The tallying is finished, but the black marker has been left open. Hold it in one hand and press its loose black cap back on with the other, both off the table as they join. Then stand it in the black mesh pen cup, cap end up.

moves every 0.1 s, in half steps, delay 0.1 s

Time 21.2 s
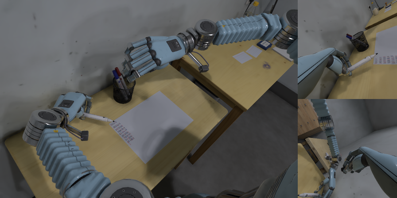C550 R509597348440580499442456431005t517581626i525602627m506602627r489596622l472599606e628565390 L470654351512599507494508401009t516425626i526400627m507398628r489406622l472403606e510595262

L518480488513478477500
L519484486514478476500
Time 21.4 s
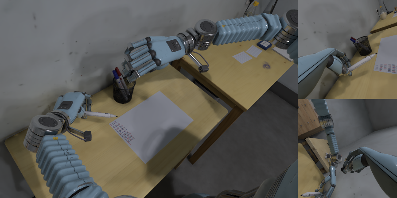C550 R509597348440580499442456431005t517581626i525602627m506602627r489596622l472599606e628565390 L472651350519597513503513401010t516425626i525400627m507398628r489406622l472403606e510594255

L518486488514478476500
L518486488514478476500
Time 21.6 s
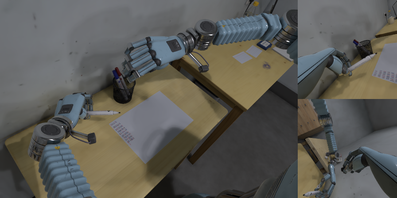C550 R509597348440580499442456431005t517581626i525602627m506602627r489596622l472599606e628565390 L475649349527594520513517402010t516425626i525400627m507398628r489406622l472403606e510595249

L519488486514478476500
L519488486513478477500
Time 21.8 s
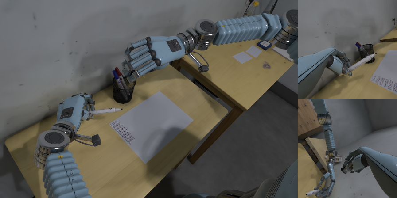C550 R509597348440580499442456431005t517581626i525602627m506602627r489596622l472599606e628565390 L477648348533590528523521405010t516425626i525400627m507398628r489406622l472403606e510595243

L519488486513480477500
L521486487513480477500
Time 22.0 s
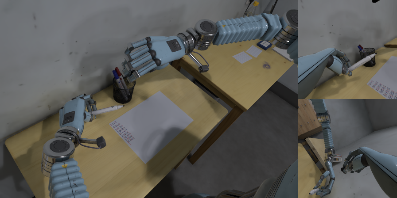C550 R509597348440580499442456431005t517581626i525602627m506602627r489596622l472599606e628565390 L479646347538586535533523408010t516425626i525400627m507398628r489406622l472403606e511595238

L521488487514478476500
L521488487514478476500t504484493m499510496
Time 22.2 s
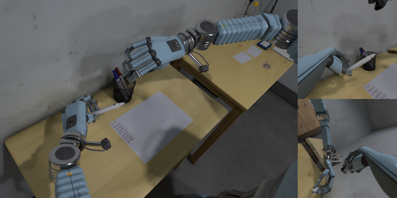C550 R509597348440580499442456431005t517581626i525602627m506602627r489596622l472599606e628565390 L481644346542580543542524413010t516425626i525400627m507398628r489406622l472403606e512596233

L521488487513480477500
L521488490513480477500
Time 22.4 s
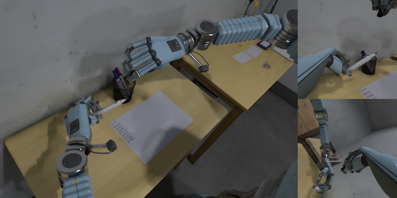C550 R509597348440580499442456431005t517581626i525602627m506602627r489596622l472599606e628565390 L484643345545574550552524418010t517425626i525400627m506398627r489406622l472403606e514597229

L522490489514478476500
L522490489514478476500
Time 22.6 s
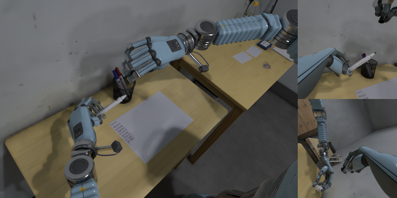C550 R509597348440580499442456431005t517581626i525602627m506602627r489596622l472599606e628565390 L486641344547567558560523424010t517426626i525400627m506399627r489406622l472403606e515599225

Rt502515494 L522488489513478477500
L524488490513480477500
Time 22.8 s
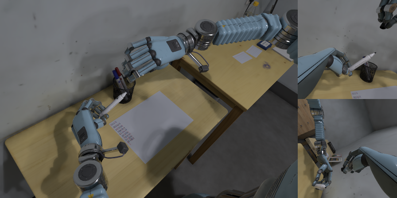C550 R509597348440580499442456431005t517581626i525602627m506602627r489596622l472599606e628565390 L488640343547560565569521431010t517426626i525400627m506399627r489406622l472403606e518602220

L522488489514480476500
L522488489514478476500
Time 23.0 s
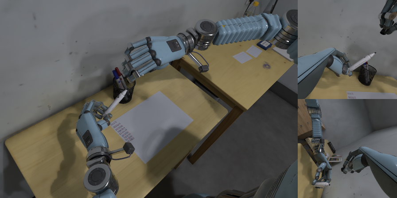C550 R509597348440580499442456431005t517581626i525602627m506602627r489596622l472599606e628565390 L491638342546552572576518438010t517426626i525400627m506399627r489406622l472403606e520606217

L525490488513478477500
L525490488513480477500
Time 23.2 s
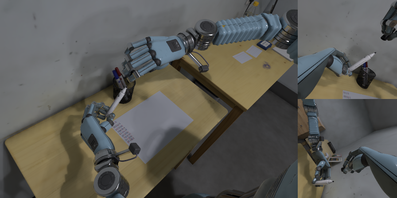C550 R509597348440580499442456431005t517581626i525602627m506602627r489596622l472599606e628565390 L493636341544544578583514446010t517426626i525400627m506399627r489406622l472403606e524611214

L523490491513480477500e531542487
L520490492512482479500e527538492
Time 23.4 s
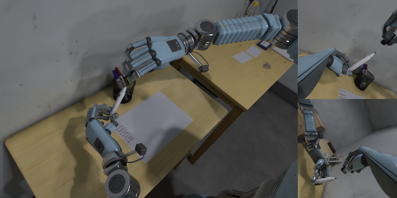C550 R509597348440580499442456431005t517581626i525602627m506602627r489596622l472599606e628565390 L495635340541537583588509453010t517426626i525400627m506399627r489406622l472403606e528616212

L517490492510486485500e523532494
L513496495507490490500
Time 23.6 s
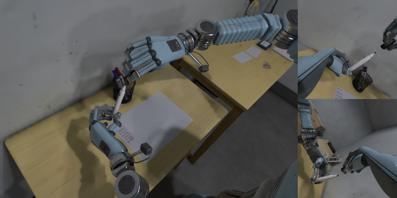C550 R509597348440580499442456431005t517581626i525602627m506602627r489596622l472599606e628565390 L497634339538530587591504459010t517426626i525400627m506399627r489406622l472403606e531620211

hold
L502498501501500498500
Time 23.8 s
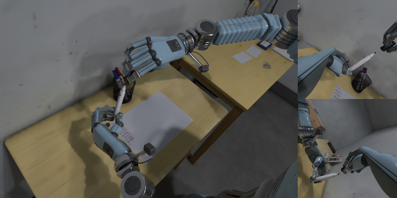C550 R509597348440580499442456431005t517581626i525602627m506602627r489596622l472599606e628565390 L498633338536527589593502462010t517426626i525400627m506399627r489406622l472403606e533623210

Lt502484493i498514495m500509497
hold
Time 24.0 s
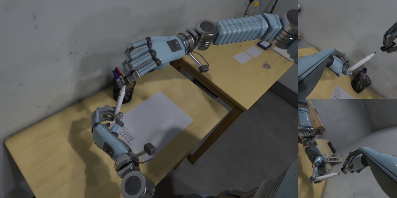C550 R509597348440580499442456431005t517581626i525602627m506602627r489596622l472599606e628565390 L498633339536527589593502462010t517426626i525400627m506399627r489406622l472403606e533623211

hold
hold
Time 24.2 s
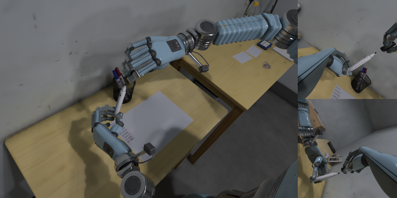C550 R509597348440580499442456431005t517581626i525602627m506602627r489596622l472599606e628565390 L498633339536527589593502462010t517426626i525400627m506399627r489406622l472403606e533623211

hold
R498500503498498496500
R494502505498498492500
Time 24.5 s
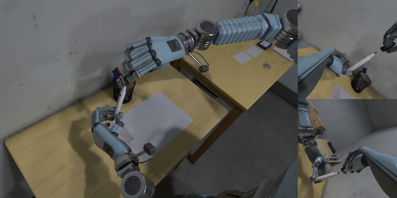C550 R509597348440580499442456431005t517581626i525602627m506602627r489596622l472599606e628565390 L498633339536527589593502462010t517426626i525400627m506399627r489406622l472403606e533623211

R492506504497498491500
R491504506495496489500
